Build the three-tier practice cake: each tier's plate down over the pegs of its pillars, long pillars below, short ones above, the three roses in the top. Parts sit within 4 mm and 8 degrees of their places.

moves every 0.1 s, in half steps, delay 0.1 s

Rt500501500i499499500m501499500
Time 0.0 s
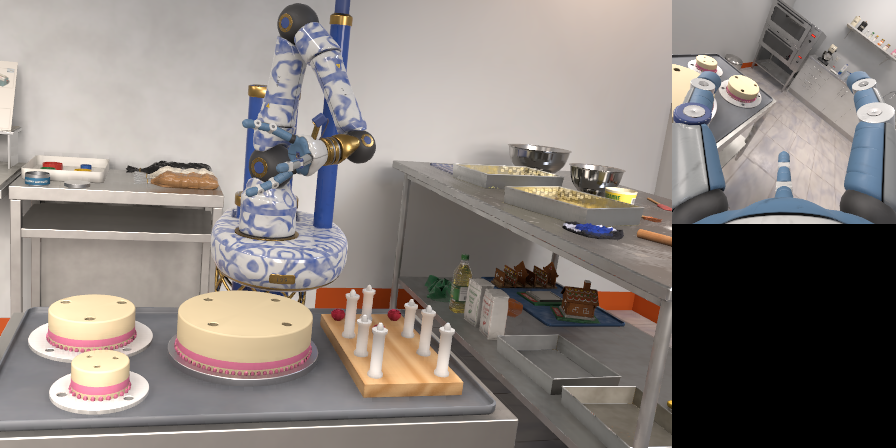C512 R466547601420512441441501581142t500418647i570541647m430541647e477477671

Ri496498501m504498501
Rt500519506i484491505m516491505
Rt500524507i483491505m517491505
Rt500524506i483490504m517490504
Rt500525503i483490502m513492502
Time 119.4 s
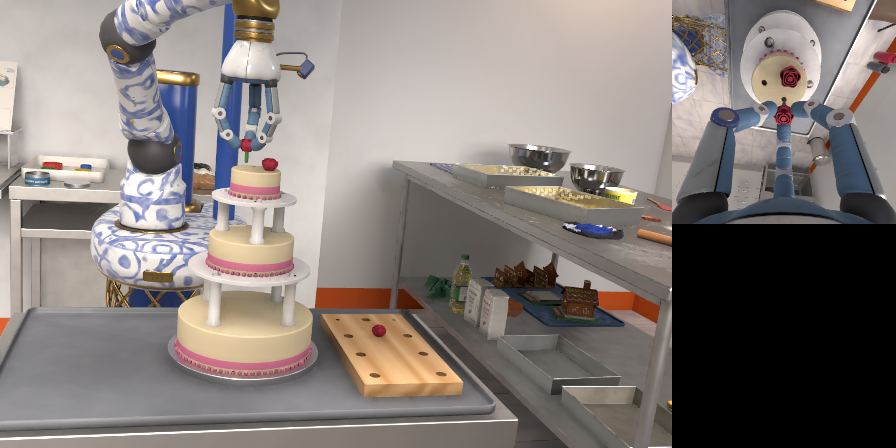C512 R466529521500600500492500400019t500483646i515509645m485508645e408493570

R500512500
R500510500
R500508500
R500504500
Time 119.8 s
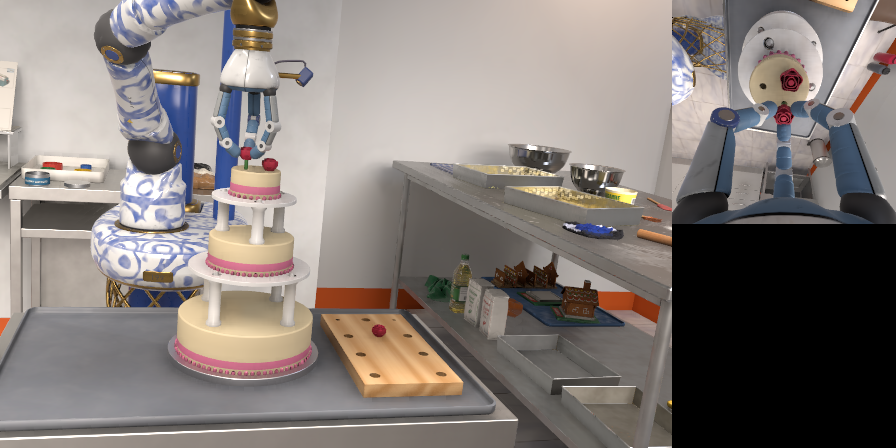C512 R466532521501600500492500400019t500482646i515509645m485508645e405494569

hold
R500500500
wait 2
R500506500
R498512500
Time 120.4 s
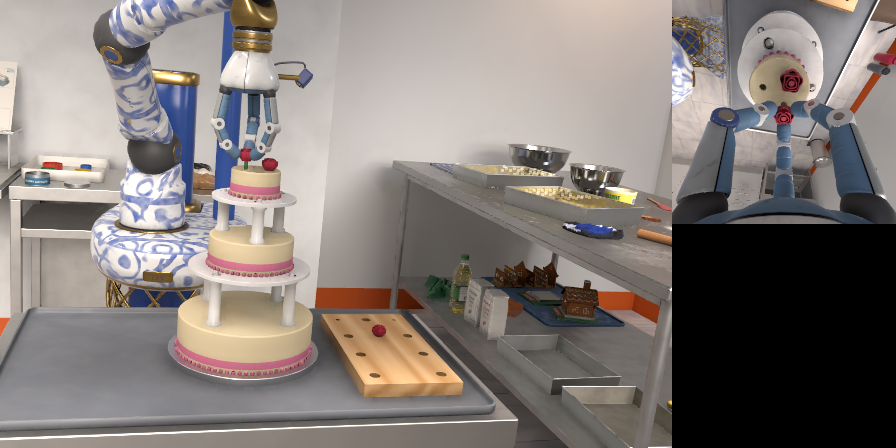C512 R466533521501600500492500400019t500482646i515509645m485508645e405494569

R498512500
R498512502
R500508502
R500506502
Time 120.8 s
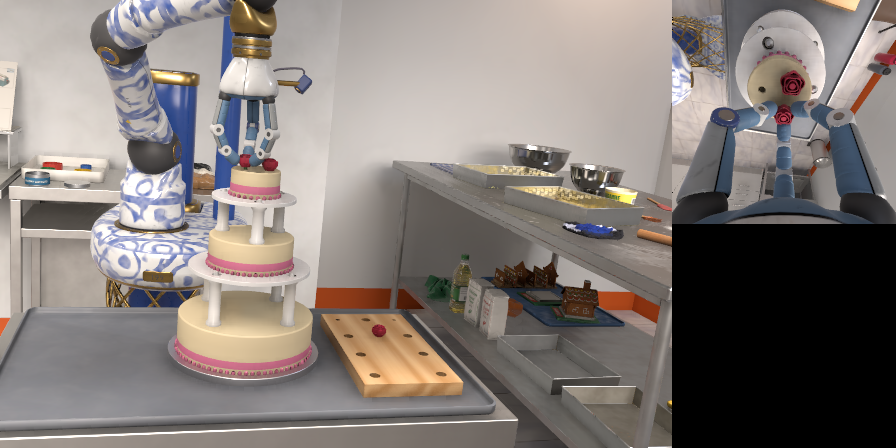C512 R466535521501600500492500400019t500482646i515509645m485508645e404494569

hold
R500500500
hold
hold
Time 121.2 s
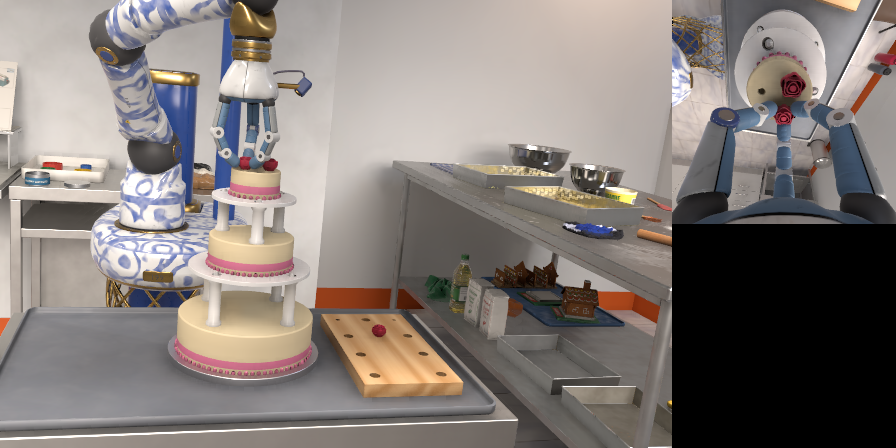C512 R466536521501600500492500400019t500482646i515509645m485508645e404494569

hold
hold
R500502500
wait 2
Rt500508496i491493495m510495495
Rt500501500i499500500m501500500
Rt500499500i501500500m499500500
Rt500499500i501501500m499501500
Rt500498500i501501500m499501500
Rt500497500i502501500m498501500
Rt500494500i506503500m494503500
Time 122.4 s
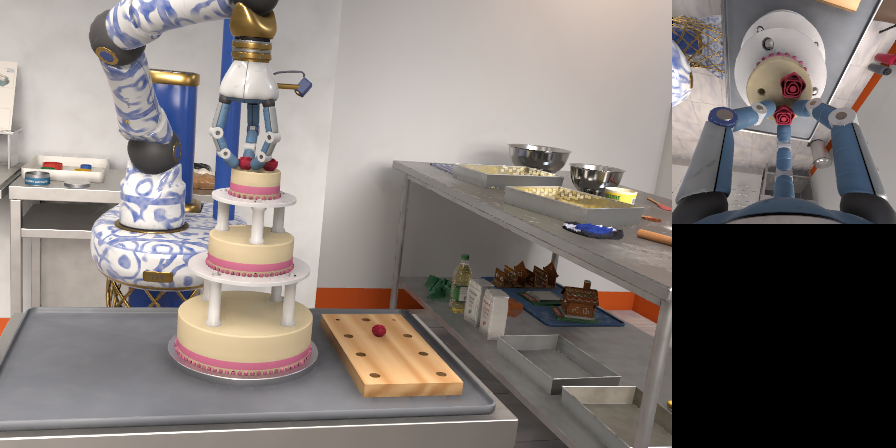C512 R466536521501600500492500400024t500480646i517511646m483510646e404495569

hold
Ri504502501m495503501
Rt500498501i502501501
R500496500
